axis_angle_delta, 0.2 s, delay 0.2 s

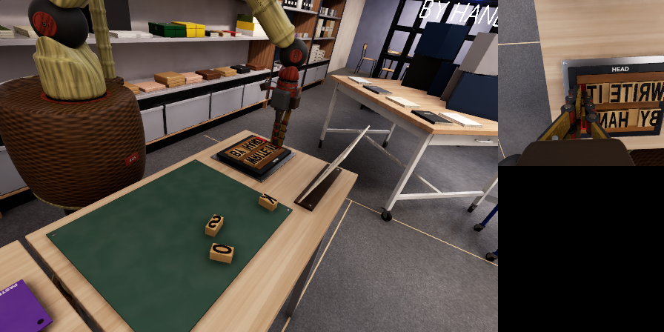R 631 212 40, 0 0 -100, -28 -96 0, 0. Base. Camera 745 -567 411, -21 82 -53, 94 32 12

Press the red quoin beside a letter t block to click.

position: 0.2 0.0 0.4; rotation: -0.67 0.72 -0.18 0.1; gripper: 0.0
base: 0.0 0.0 0.0
